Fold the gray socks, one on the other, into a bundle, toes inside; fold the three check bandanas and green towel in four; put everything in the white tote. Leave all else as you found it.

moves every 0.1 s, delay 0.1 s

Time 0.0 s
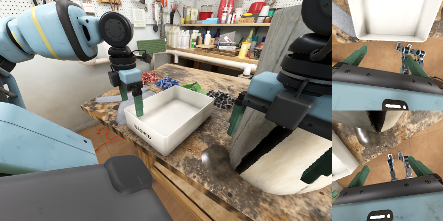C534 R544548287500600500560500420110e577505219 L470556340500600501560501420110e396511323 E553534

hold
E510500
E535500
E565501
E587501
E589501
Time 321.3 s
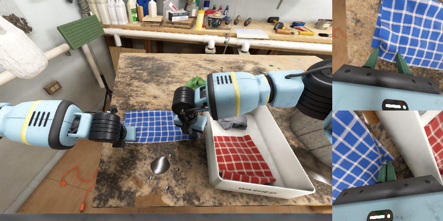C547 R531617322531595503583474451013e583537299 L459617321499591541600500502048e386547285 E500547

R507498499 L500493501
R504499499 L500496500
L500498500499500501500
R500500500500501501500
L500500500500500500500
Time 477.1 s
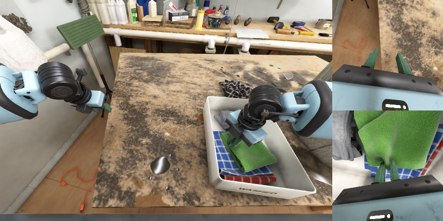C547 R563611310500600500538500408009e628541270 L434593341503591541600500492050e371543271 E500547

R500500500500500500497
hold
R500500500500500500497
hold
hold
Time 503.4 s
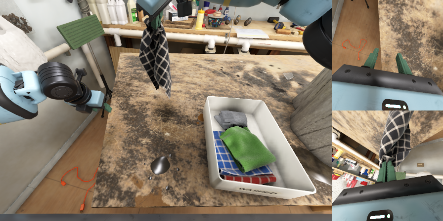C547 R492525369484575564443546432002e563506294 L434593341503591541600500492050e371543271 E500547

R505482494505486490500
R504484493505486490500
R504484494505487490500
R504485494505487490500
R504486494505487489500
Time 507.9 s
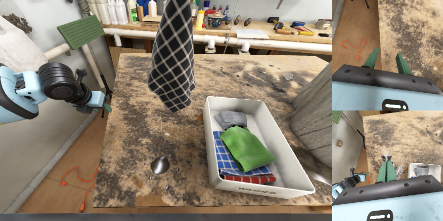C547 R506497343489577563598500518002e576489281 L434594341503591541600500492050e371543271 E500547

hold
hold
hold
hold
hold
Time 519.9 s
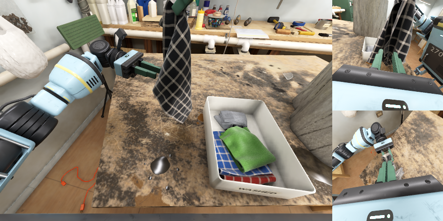C547 R505513339441572537553500585002e597513289 L492554346592514463463500407027e412563297 E500547

L500501500
L502504499
L504507499
L506509498
L508509497
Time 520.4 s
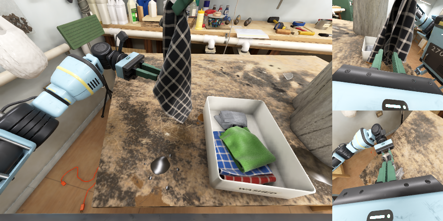C547 R505513339441572537553500585002e597513289 L494557345592514463463500407027e413564296 E500547

L510507496
L512505495
L513504495
L513503495
L511502496
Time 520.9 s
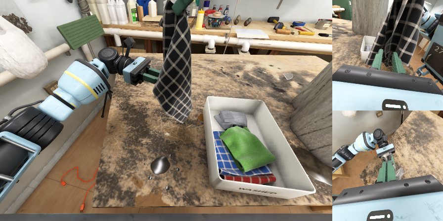C547 R505513339441572537553500585002e597513289 L500560343592514463463500407027e414567296 E500547

L508501497
hold
hold
hold
L500500500500500500492
hold
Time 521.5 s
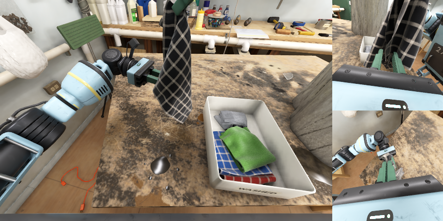C547 R505513339441572537553500585002e597513289 L502560342592514463463500407027e415568296 E500547

L500500500500500500492
hold
L500500500500500500494
hold
L500500500500500500497
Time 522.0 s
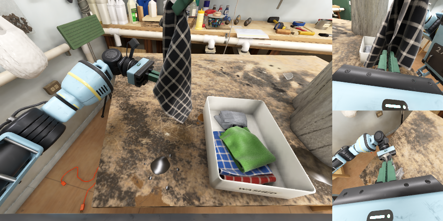C547 R505513339441572537553500585002e597513289 L502560342592514463463500407005e415568296 E500547

hold
hold
hold
L500500500500500500497
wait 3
R500501501500502500500 L493501501501499502500
R500503502499505499500 L484501503502498505500
R500504503499508499500 L477500504503496508500e479487497
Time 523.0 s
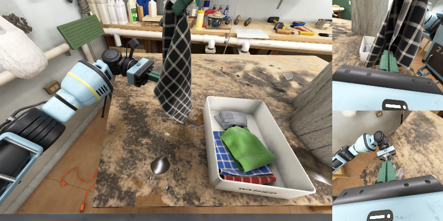C547 R505513339442572538555500584002e596512288 L500560342592516464464500407002e412567296 E500547

R500505504498509498500 L473500504504496510500
R501506505498510498500 L471498504504496511500
R501507505498510498500 L472498505503496512500
R501505505498510498500 L473496505503495511500
R501505505498511498500 L473495504503495511500
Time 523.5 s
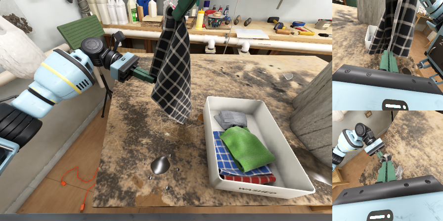C547 R505517341452575544568501573002e594510288 L486560345589536473471500404002e401559293 E500547

R501505505498511498500e494491498 L473492503503496511500
R501505504498510498500 L473489503503496511500
R501505504498510498500 L475487504503496511500e487477496
R501506505498510498500 L476485504502496511500
R501505505498510498500 L477483504502496512500
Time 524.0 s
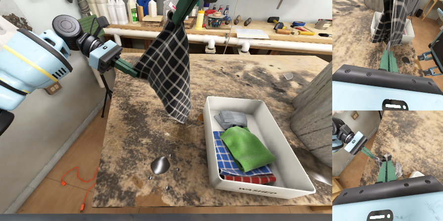C547 R506519344463579549580501560002e592506288 L473555346583553482479500402002e395551291 E500547

R501505505498511499500 L478482504502495512500
R502505505497511499500 L480480504502495512500
R502506505497511498500 L482479504502496512500
R502506506498511498500 L484477505502496512500
R502506506498511498500 L487477505501495512500
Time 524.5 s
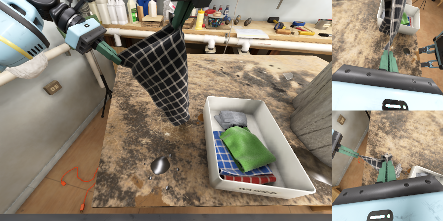C547 R506522347476582552591501541003e585504289 L461543349569572491487500401002e394536291 E500547

R502506506497512499500 L491477504501495513500
R502505506497512499500 L493477504501495513500
R502506505497512499500 L494478505501495513500e515470502
R503507505497512499500 L494479505501495513500
R502506505497510499500 L496482504501496511500
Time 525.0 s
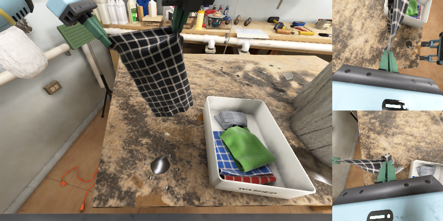C547 R507526350488585551598501520003e579502290 L457531351551586498497500400002e401521292 E500547

R502505504498507499500 L497488503500497508500
R502503502499504499500 L498493502500498504500
R502501501 L499497500
hold
hold
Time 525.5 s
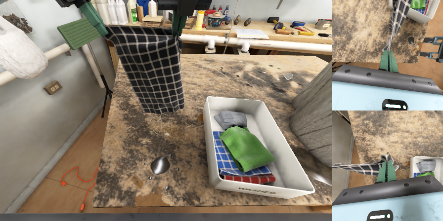C547 R507528351493586550599501512003e577502290 L456527352542591500501500400002e405517292 E500547

hold
hold
hold
hold
hold
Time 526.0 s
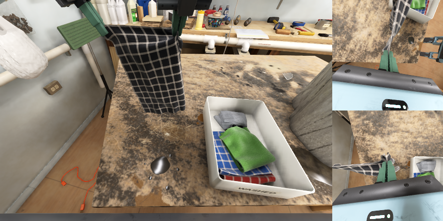C547 R507527351493586550599501512003e577502290 L456527352542591500501500400002e405517292 E500547

hold
hold
hold
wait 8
L504500500
L509500500
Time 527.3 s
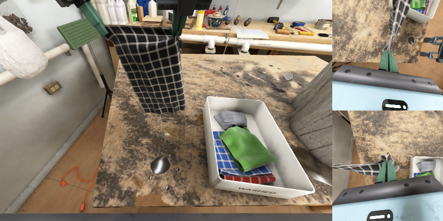C547 R507527351493586550599501512003e577502290 L457527352542591500501500400002e405517292 E500547

hold
L503501500
hold
hold
hold
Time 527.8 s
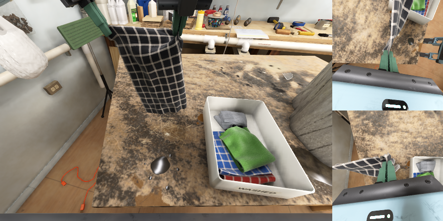C547 R507528351493586550599501512003e577502290 L459527352542591500501500400002e406517293 E500547

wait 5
R501500499 L500499499
R503500496499499499500 L502500494500498500500
R506500493498498499500 L505500487500497500500
R508501490498496499500 L508500481500495500500
R509502487497495499500 L510500477500494500500
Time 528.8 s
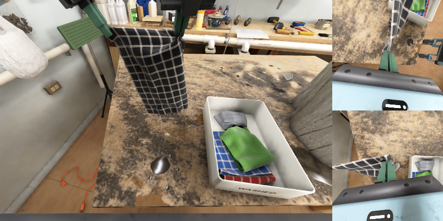C547 R509528349492587548599500515003e580502290 L461527347542591503505500400002e402518291 E500547

R510503485497495499500 L511502475499493500500e482500490
R509503485497495499500 L511503474499493500500e483500490
R509503486497495499500 L510502474499493500500
R508503486497495498500 L510502474500494500500
R508504485496495498500 L510503474499494500500
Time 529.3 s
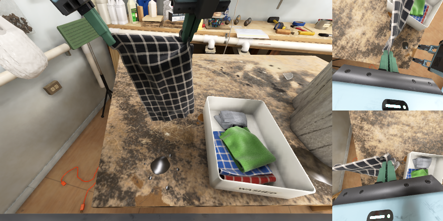C547 R514529341490590543597500525003e587504288 L466528334541591508517500402002e394518287 E500547

R507505483496494498500 L510505473499494501500
R508506483496494499500 L510506472499494502500
R507508483495495499500e511501496 L510507473499495502500
R507509485495495498500 L509508475499495502500
R506511486496495498500 L508510477499495502500e495496495
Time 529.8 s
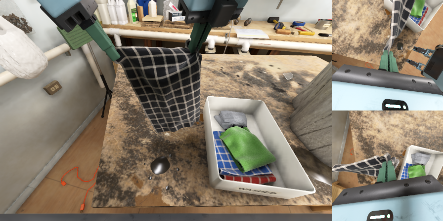C547 R518533332488593534594499535003e593505287 L471532320537592511528500404002e390518284 E500547

R505515488496495499500 L507515480499495501500
R505519490497496499500 L507519483499496500500
R503523495498497499500 L504522490500497500500
R501524501 L501523498500498500500
R498524509501499500500 L497524508
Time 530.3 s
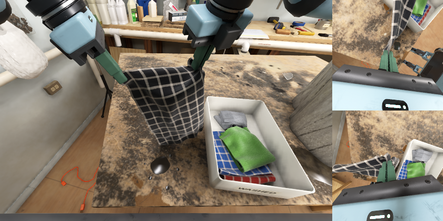C547 R519543328487595529591500541003e597510287 L474542313535593513534500406002e387521283 E500547

R495523515502499501500 L495523515
R494522518503500501500 L493521518
R494519519503500501500 L493519518
R493518519503500501500 L493518518e497509500
R493518520503500501500 L492518520e498507500
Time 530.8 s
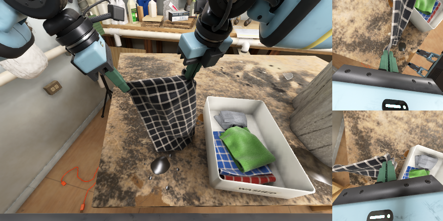C547 R516554337485593533591500541003e595517291 L471553322536593513534500406002e386528284 E500547

R493517521503500501500 L492518521
R493515521503500501500 L492517521
R493517521503500501500 L492516521
R492517521503500501500e493508505 L492516521
R492516521503500501500e492506505 L492516521
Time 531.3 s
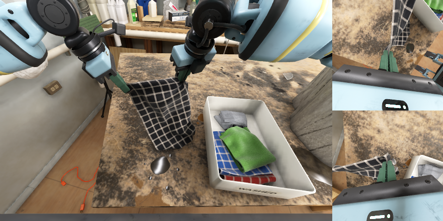C547 R512564348483591538591500541003e591522294 L467562333536593513534499406002e386533285 E500547

R492515522503500501500 L492516521
R493516522503501502500 L491516521
R493516521504500502500 L492516521
R493516521504500501500 L492516521
R493515521503500501500 L492516521e505504504
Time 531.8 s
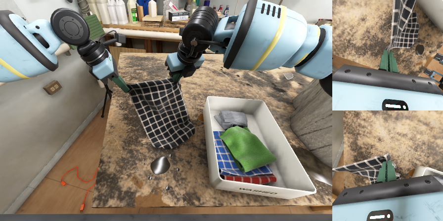C547 R508572360481588543591500541003e586527297 L463571345536593512534499406002e388537287 E500547

R492515521503500501500 L492516521
R492515521503500501500 L492515521
R492515522503500501500 L492515522
R493515522503500501500 L491515522
R493515522504500501500 L491515522
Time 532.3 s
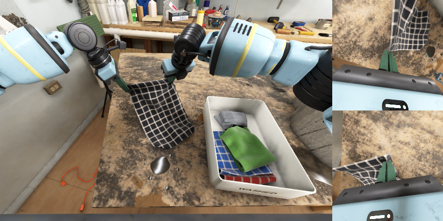C547 R504580371479586547591500541003e578533300 L458579356536593512534499406002e392541290 E500547

R493514521503500501500 L492514521
R494511518503501501500 L493511517
R495508513502500501500 L495507512501500501500
R498504506 L497504506
hold
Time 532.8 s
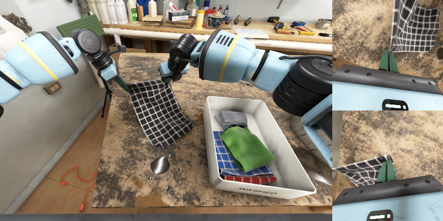C547 R501585379477583550591500541003e572538301 L455585364535593513534500406002e396543292 E500547

hold
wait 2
R501499500 L500499500
R501494497 L501494497
R502488493 L502488493
R503482489499501499500 L503482488
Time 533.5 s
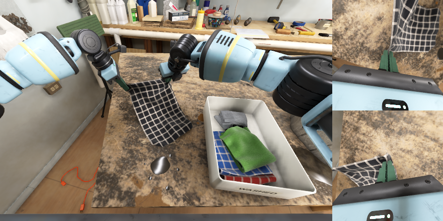C547 R501584379477583550591500541003e573537301 L456584364535593513534500406002e396543292 E500547

R504479486498501499500 L504479485e492487495
R505478485498500499500 L504477485
R505478485497500499500 L505477485
R505478485 L505478485
R505478486498500499500 L504478485
